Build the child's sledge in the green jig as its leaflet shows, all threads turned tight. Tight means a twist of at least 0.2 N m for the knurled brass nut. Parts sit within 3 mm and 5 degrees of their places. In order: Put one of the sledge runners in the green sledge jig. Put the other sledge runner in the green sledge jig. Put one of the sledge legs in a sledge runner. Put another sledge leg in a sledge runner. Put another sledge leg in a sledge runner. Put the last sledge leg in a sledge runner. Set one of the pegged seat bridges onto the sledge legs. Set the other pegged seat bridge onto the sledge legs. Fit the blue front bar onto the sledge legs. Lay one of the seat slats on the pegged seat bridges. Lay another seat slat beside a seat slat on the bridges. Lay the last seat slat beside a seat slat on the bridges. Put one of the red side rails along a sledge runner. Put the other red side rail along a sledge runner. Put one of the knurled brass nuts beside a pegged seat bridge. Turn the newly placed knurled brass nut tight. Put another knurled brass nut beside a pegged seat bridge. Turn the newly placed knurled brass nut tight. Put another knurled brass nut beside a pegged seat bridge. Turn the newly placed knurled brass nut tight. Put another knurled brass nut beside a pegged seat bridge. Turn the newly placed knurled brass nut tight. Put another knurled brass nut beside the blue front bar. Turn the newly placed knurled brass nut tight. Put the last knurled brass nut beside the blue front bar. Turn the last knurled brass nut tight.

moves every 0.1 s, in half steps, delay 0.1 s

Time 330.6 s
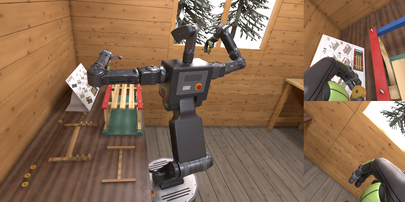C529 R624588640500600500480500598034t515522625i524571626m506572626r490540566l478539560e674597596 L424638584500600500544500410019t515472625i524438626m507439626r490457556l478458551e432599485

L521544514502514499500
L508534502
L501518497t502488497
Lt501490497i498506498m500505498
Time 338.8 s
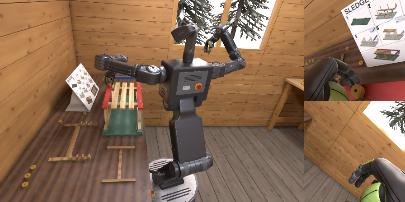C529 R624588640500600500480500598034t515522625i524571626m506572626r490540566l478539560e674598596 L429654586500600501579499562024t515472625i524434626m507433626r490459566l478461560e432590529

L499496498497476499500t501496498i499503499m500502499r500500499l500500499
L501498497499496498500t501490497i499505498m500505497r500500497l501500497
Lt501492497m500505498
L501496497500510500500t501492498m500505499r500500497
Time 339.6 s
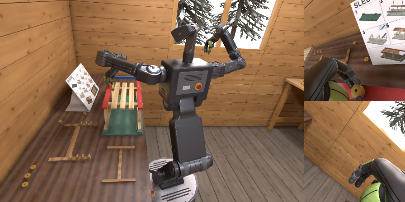C529 R624588640500600500480500598034t515522625i524571626m506572626r490540566l478539560e674597596 L428653586500600500583500556020t516470624i524436625m507435625r490459561l479461555e432587529

L501496497501616502500t500488497i499505499m500505498l500500498
L501496497501616502500t500487497i499506499r500499497l500499498
L500496496501614502500
L500496496500610500500l500499499
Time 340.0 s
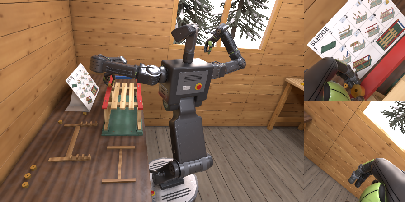C529 R624588640500600500480500598034t515522625i524571626m506572626r490540566l478539560e674597596 L429654586500600499597500475019t516470624i523436625m507436625r490459558l479460553e429590508

L500496496500600500500r499499499l500499499
L500496496503590501500
L500496496503584501500
L500496496500580500500t499488496m499506497r500499499l500499499
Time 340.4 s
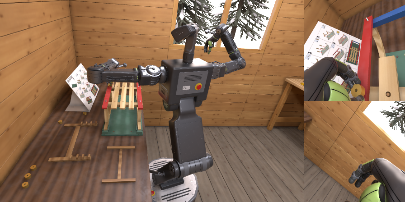C529 R624588640500600500480500598034t515522625i524571626m506572626r490540566l478539560e674597596 L429654585500600499554500416019t516470624i523436626m507435625r490458557l479459552e431598489

L498496496499578498500
L498496496501578497500
L498496496502578499500
L500496496500578500500
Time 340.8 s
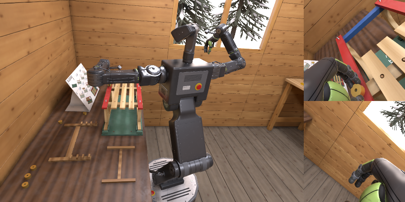C529 R624588640500600500480500598034t515522625i524571626m506572626r490540566l478539560e674597596 L429654585499600499498499400019t516469624i523435626m506435625r490457556l478458551e432599486

L500496496499584498500t499490497
L498496496499592498500
L499496498499600498500
L501496497497608499500
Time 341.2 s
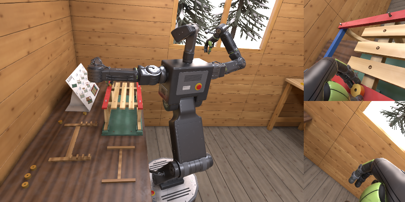C529 R624588640500600500480500598034t515522625i524571626m506572626r490540566l478539560e674597596 L428654585499600500440500420019t515469624i523435626m506434625r490457556l478458551e430597495

L502496499497614499500t499492498e499480619
L502496499497616499500t500494498i500505498m500506498
L500496500500616500500
L502498499500614500500i500504499e522490599
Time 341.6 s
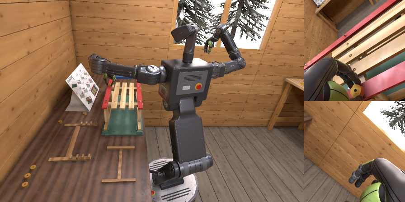C529 R623588640500600500480500598034t515522625i524571626m506572626r490540566l478539560e674597596 L428653585500600500401500489019t514469624i523436625m506434625r490457556l478458551e430593518

L502496499498616501500t500495499i500502500m500503499
L500494500499616503500t500498500i500501500m500501500e525486571
L502496499498606501500t500501500i500498500m500498500
L502496499498564501500t500503500i500496500m500496500
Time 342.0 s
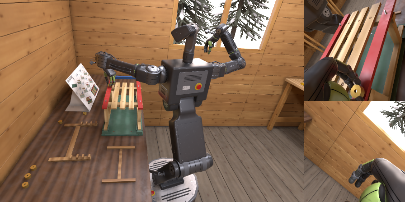C529 R624588640500600500480500598034t515522625i524571626m506572626r490540566l478539560e674597596 L428653585500600501426500568020t514471624i524436625m506435625r490457556l478458551e434591536

L502498499500522500500t499504500i500495500m500495500
Lm500497500
L499500498500500500500t500502500r500501502l500501501
Lr500503503l501503503
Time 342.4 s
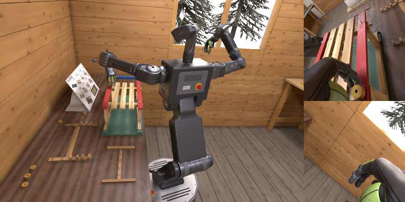C529 R624588640500600500480500598034t515522625i524571626m506572626r490540566l478539560e674597596 L428653585500600500449500586029t514475624i524431625m506430625r490457556l478458551e435591539

L501498497t501501500r500502506l500501504
L501498497500488500500m501500500r500501504l500501503
L500498496500450500500r500500503l500501506e495504487
L500500496502410499500r500500502
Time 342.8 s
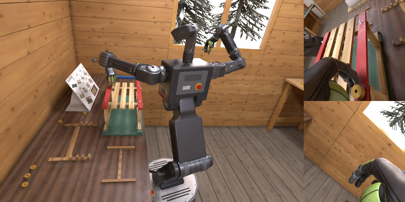C529 R624588640500600500480500598034t515522625i524571626m506572626r490540566l478539560e674597596 L428653586500600500446500584030t515476624i524431625m506430625r490460561l478460554e435591539

L499498494502392499500r500500502e480508443
L499498494502386499500r500500502
L502498495502388499500r500500502e479500411
L503496496502386499500r500500502
